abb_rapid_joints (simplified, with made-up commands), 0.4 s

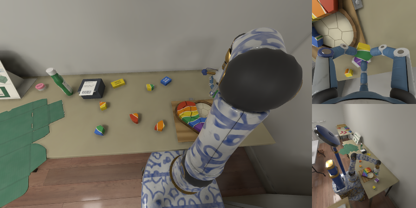R joints -4 8 -36 104 5 69 14, 405 -191 78, 1 -1 -100, 67 -74 1, 34, tips 0 -27 133, 21 12 133, -21 12 132. Torso joints 242. Base. Camera 13 147 535, 59 -4 -81, -6 -100 0
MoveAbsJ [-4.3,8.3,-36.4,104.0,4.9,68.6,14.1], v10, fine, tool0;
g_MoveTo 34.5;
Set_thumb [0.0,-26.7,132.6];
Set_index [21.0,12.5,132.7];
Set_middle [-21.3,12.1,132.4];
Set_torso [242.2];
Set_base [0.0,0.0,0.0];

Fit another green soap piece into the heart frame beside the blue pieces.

MoveAbsJ [-9.7,-9.6,-32.4,120.4,-5.8,67.6,65.7], v300, fine, tool0;
g_MoveTo 19.6;
Set_thumb [0.0,-18.2,128.0];
Set_index [9.0,4.5,124.7];
Set_middle [-9.3,5.2,125.4];
Set_base [0.0,0.1,0.0];
